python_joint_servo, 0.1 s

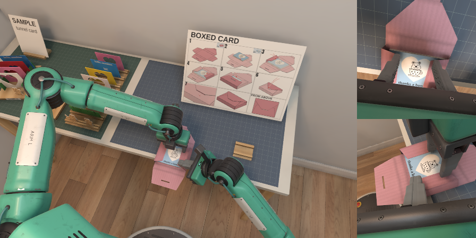R joints 26 33 -38 129 -114 70 -18, 446 -19 34, 15 79 -59, 98 -19 1, 0. L joints 102 20 -112 107 -84 70 84, 506 25 24, 1 0 -100, 0 -100 0, 60. Torso joints 521. Base. Camera 141 -153 914, 47 20 -86, 29 -96 -6
right.servo_j([0.454, 0.570, -0.659, 2.248, -1.989, 1.215, -0.320])
right.gripper.move(0.000)
left.servo_j([1.788, 0.350, -1.950, 1.872, -1.466, 1.224, 1.461])
left.gripper.move(0.060)
torso.move(0.521)
base.move(0.000, 0.000, 0.000)

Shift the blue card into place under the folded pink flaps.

right.servo_j([0.456, 0.570, -0.659, 2.247, -1.987, 1.216, -0.319])
left.servo_j([1.782, 0.339, -1.956, 1.863, -1.470, 1.225, 1.464])
left.gripper.move(0.068)
